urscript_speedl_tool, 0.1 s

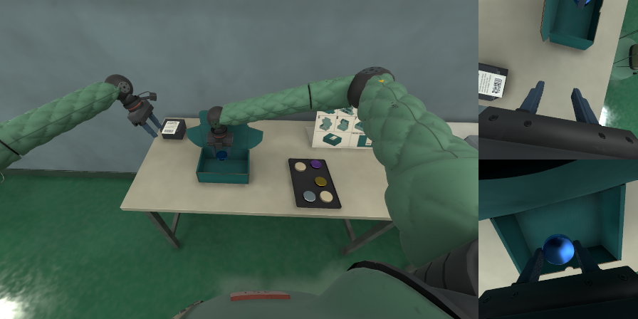R -81 645 603, 1 100 0, 100 -1 -4, 54. L -363 529 637, 34 94 -1, -4 0 -100, 51. Base. Head -12 48. Camera 1552, 0 75 66, 100 0 0

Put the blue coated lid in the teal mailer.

speedl(in_tool([0.024, -0.135, 0.012, 0.00, 0.00, 0.00]), a=5) # right
rq_move(151) # right
speedl(in_tool([0.000, 0.000, 0.000, 0.01, 0.02, 0.00]), a=5) # left
rq_move(138) # left
set_base([0.000, 0.000, 0.00])
set_head([0.00, 0.00])
